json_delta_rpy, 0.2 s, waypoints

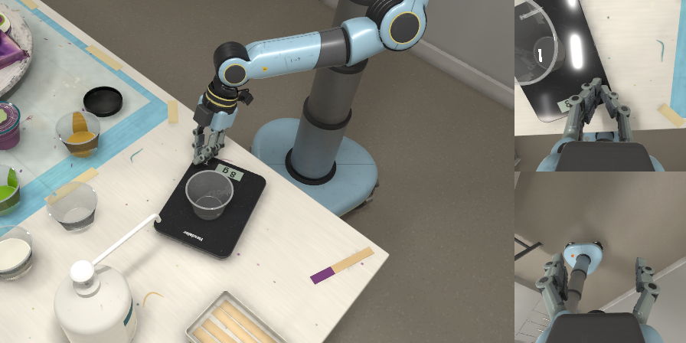R 515 -241 250, 0 0 -100, 0 -100 0, 104. L 437 465 47, 25 22 -94, 64 -76 -1, 0. Camera 465 1144 907, -14 -59 -80, -99 9 11

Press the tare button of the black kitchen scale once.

{"right": {"position": {"x": 0.2, "y": -0.1, "z": 0.0}}, "left": {"position": {"x": 0.6, "y": 1.2, "z": -1.4}}}
